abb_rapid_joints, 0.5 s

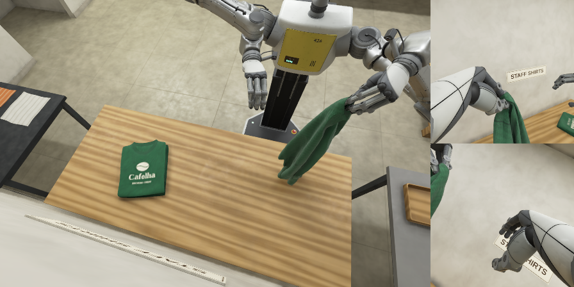R joints 132 80 -102 128 -142 49 -84, 613 -136 643, 71 21 -67, 64 19 74, 59, tips 12 14 134, 25 89 136, 7 88 135, -12 89 131. L joints 71 57 -19 127 63 -80 79, 596 115 705, 31 -60 -74, -91 5 -42, 0, tips 17 -43 135, 27 -54 136, 6 -53 136, -11 -51 132. Torso joints 841. Base. Camera 1064 -110 1220, -42 -19 -89, -30 95 -6
T_ROB_R: MoveAbsJ [131.8,79.5,-102.1,127.5,-142.4,48.8,-84.4], vmax, fine, tool0;
T_ROB_R: g_MoveTo 58.7;
T_ROB_R: Set_thumb [12.5,13.6,134.1];
T_ROB_R: Set_index [24.5,88.7,135.5];
T_ROB_R: Set_middle [6.6,88.2,135.3];
T_ROB_R: Set_ring [-11.6,88.8,131.1];
T_ROB_L: MoveAbsJ [71.5,56.6,-19.1,127.3,63.4,-80.3,78.8], vmax, fine, tool0;
T_ROB_L: g_MoveTo 0.0;
T_ROB_L: Set_thumb [17.3,-43.4,134.6];
T_ROB_L: Set_index [27.2,-54.0,135.7];
T_ROB_L: Set_middle [6.4,-52.7,135.6];
T_ROB_L: Set_ring [-11.0,-51.1,131.6];
Set_torso [841.1];
Set_base [0.0,0.0,0.0];

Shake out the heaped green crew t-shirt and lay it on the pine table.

T_ROB_R: MoveAbsJ [134.1,93.6,-107.1,127.4,-135.6,31.7,-98.8], vmax, fine, tool0;
T_ROB_R: g_MoveTo 59.0;
T_ROB_R: Set_thumb [12.6,13.6,134.1];
T_ROB_R: Set_middle [6.6,88.2,135.4];
T_ROB_L: MoveAbsJ [75.0,55.2,-20.7,124.6,63.3,-81.1,78.5], vmax, fine, tool0;
T_ROB_L: Set_thumb [23.3,-86.4,109.7];
T_ROB_L: Set_index [17.9,-29.2,122.8];
T_ROB_L: Set_middle [4.8,-39.8,128.0];
T_ROB_L: Set_ring [-11.0,-51.8,131.5];
Set_torso [842.2];
